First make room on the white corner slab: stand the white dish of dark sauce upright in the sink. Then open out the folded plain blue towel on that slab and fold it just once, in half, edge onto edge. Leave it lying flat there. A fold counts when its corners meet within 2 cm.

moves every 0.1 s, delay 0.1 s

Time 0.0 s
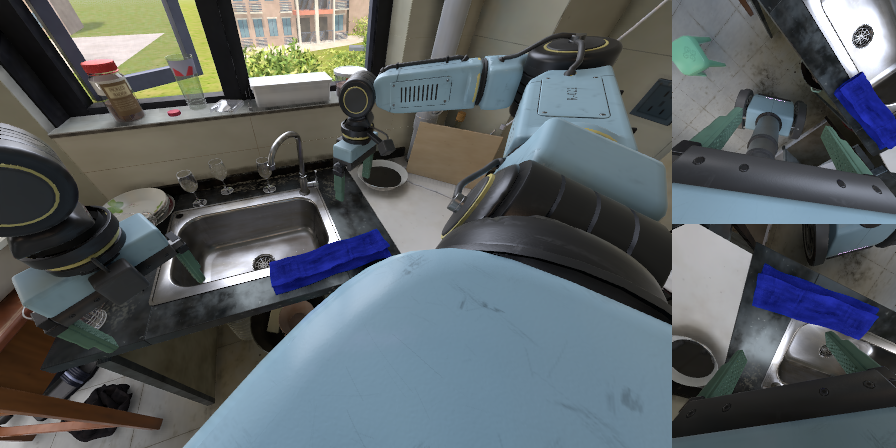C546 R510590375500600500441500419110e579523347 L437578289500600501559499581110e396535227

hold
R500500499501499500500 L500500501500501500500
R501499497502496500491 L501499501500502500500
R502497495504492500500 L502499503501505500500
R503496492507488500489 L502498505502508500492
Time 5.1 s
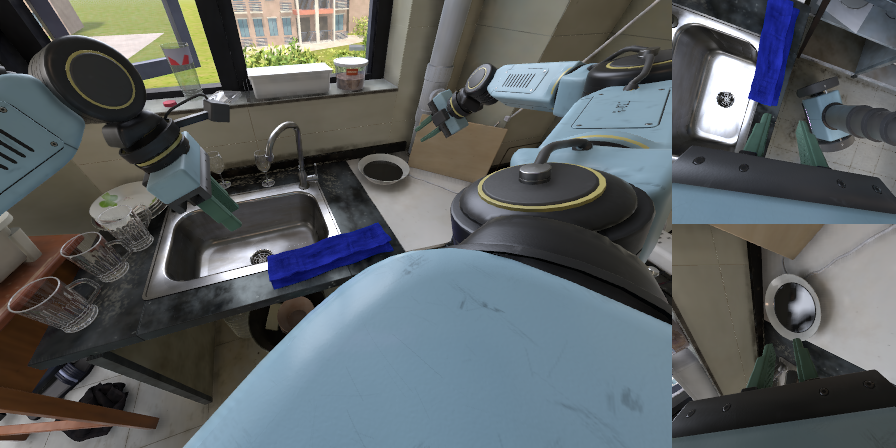C546 R566582434459577549549564441026e595524334 L456567323531594513539500408036e415533248

R500522500e500521500 L500522500e499522499
R500521500e500522500 L500522500e500522500
R500521500e500522500 L500522500e500522500
R500523500e500523500 L500523500e499523500
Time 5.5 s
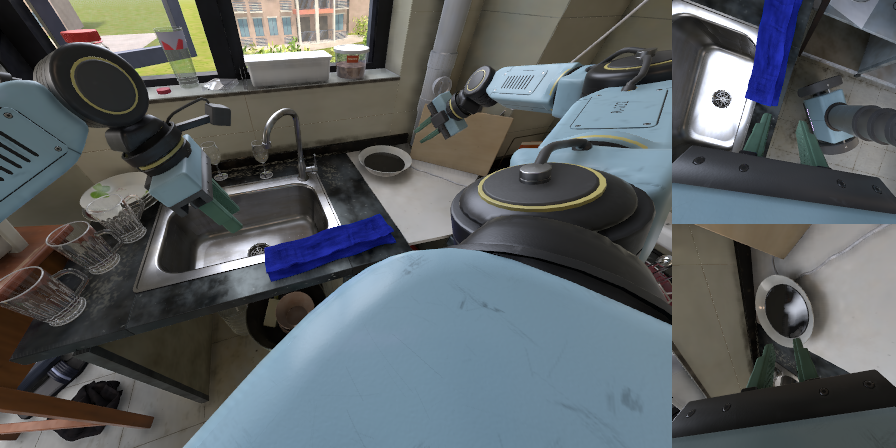C546 R565583434459577549549564441026e594524334 L456568323531594513538500408036e415534248

R501523500e500523500 L500522500e500522500
R501523500e500523500 L500522500e500523500
R500522500e500522500 L500522500e500523500
R499522500e500522500 L500522500e500523500
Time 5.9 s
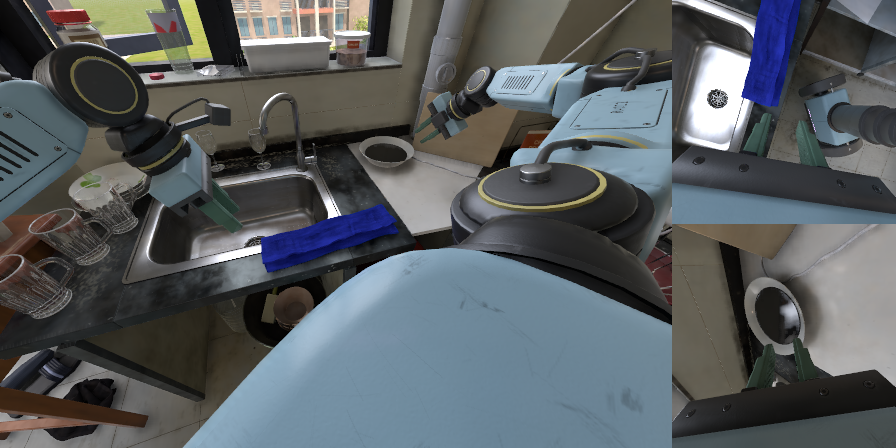C546 R566583434459577549549564441026e594524334 L456568323531594513539500408036e415534248

R500521500e500522500 L500521500e500521500
R500521500e500522500 L500521500e500521500
R501521500e500522500 L500521500e500522500
R500518500e501522499 L500519500e500520500
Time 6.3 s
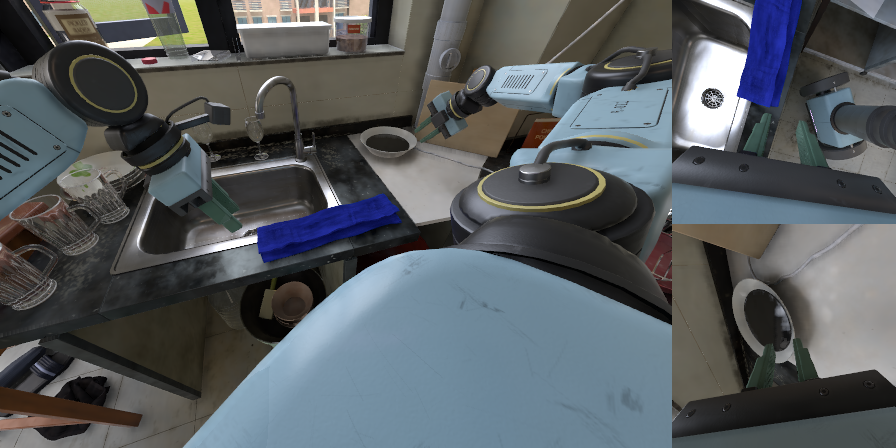C546 R565583434459577549549564441026e594524334 L456568323531594513538500408036e415533248

R500513500e501517499 L500513500e500515500
R500507500e500509500 L500506500e500508500
L500502500
hold
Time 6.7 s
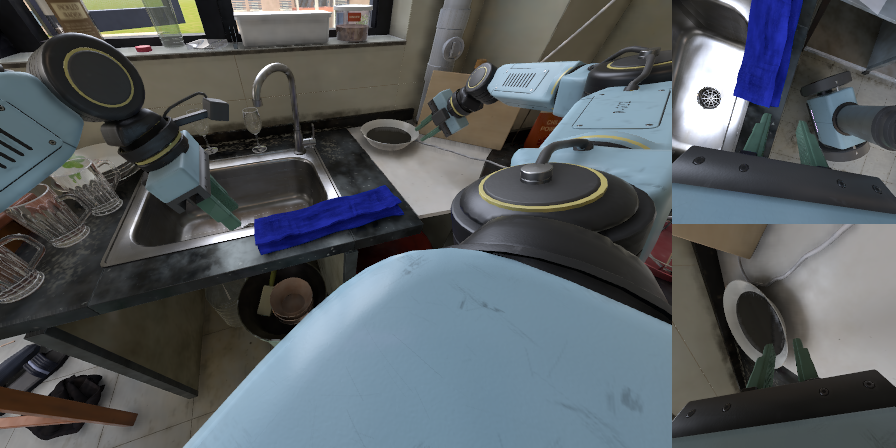C546 R566581434459577549550564441026e595525334 L456566323531594513538500408036e415534248

hold
hold
R498504501
R497507503
R496512507
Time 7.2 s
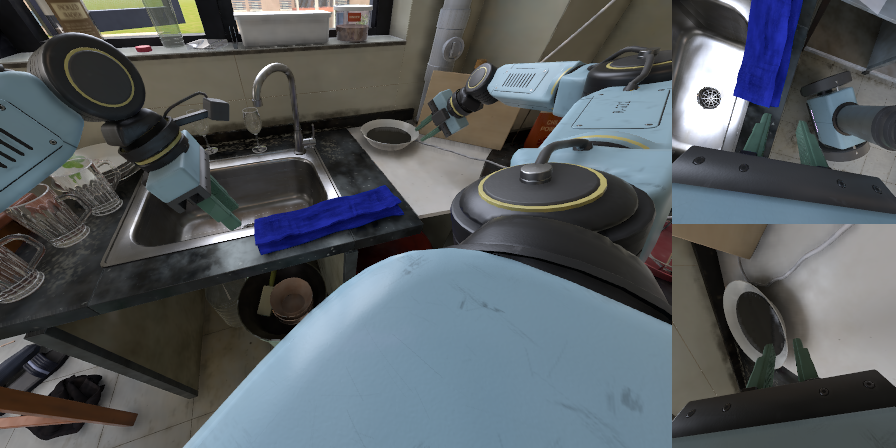C546 R565582434459577549549564441026e594525334 L456566323531594513538500408036e415534248

R494515509
R493516509
R493515509
R493514509
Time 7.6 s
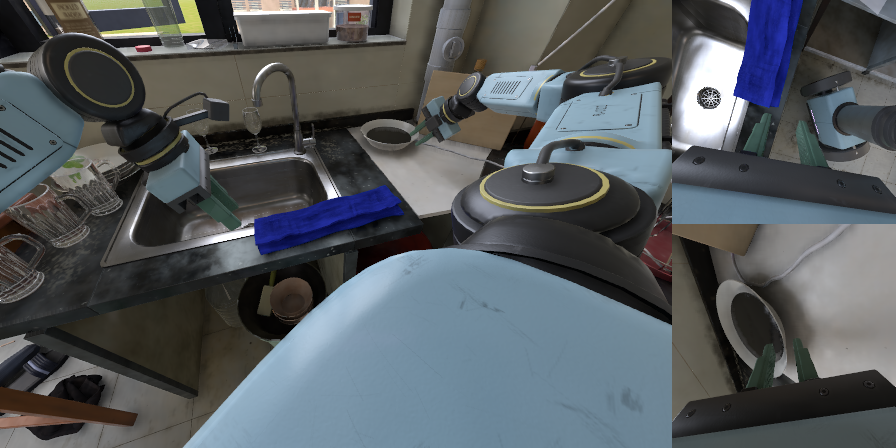C546 R563588437459577549549564441026e591528338 L456566323531594513538500408036e415534248

R493514508
R494512507
R495510506
R496507505
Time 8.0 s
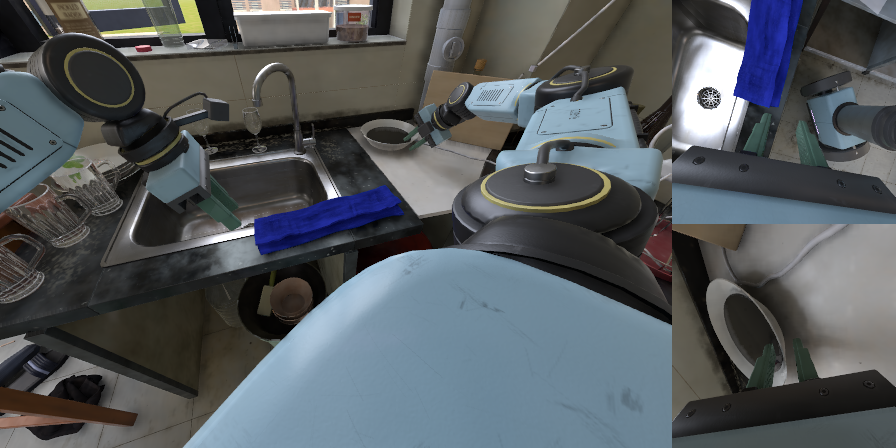C546 R560594441459577549549564441026e586531342 L456566323531594513538500408036e415534248

R498504503
hold
hold
R501500500500500500491
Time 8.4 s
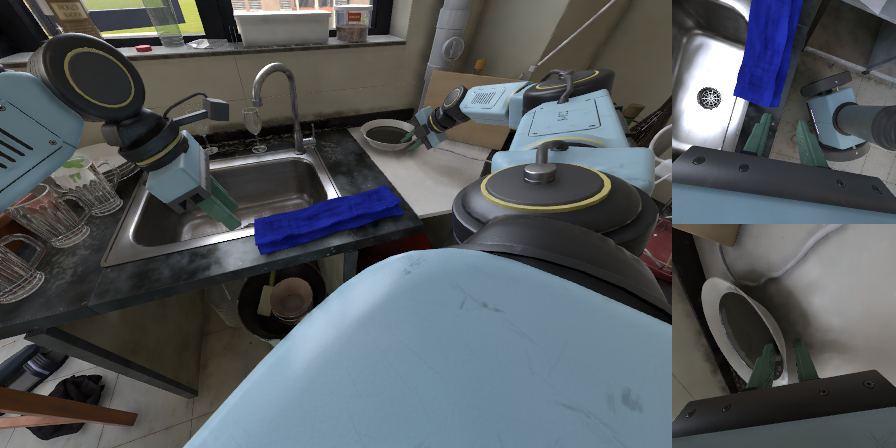C546 R559596442459577549549564441026e584532344 L456566323531594513538500408036e415534248

hold
hold
hold
R500500500500500500492
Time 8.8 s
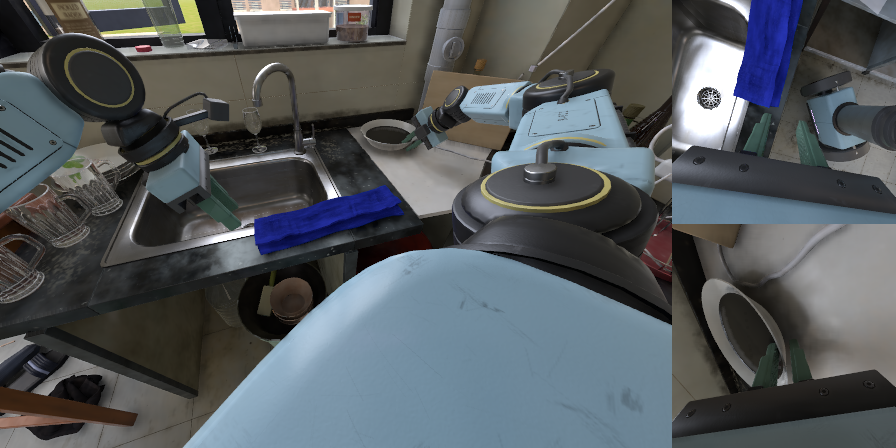C546 R559596442459577549549564441017e584532344 L456566323531594513538500408036e415534248

hold
hold
R500501499500500499492
hold
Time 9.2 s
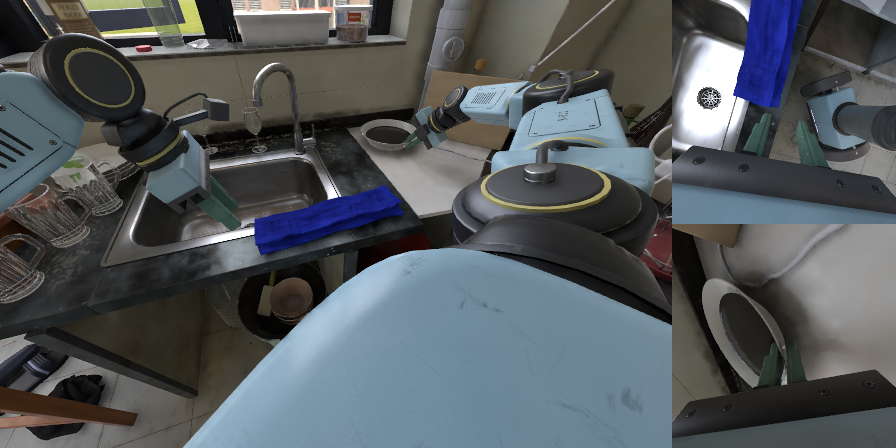C546 R559595443459577549549564441008e584532344 L456567323531594513538500408036e415534248

hold
hold
hold
hold
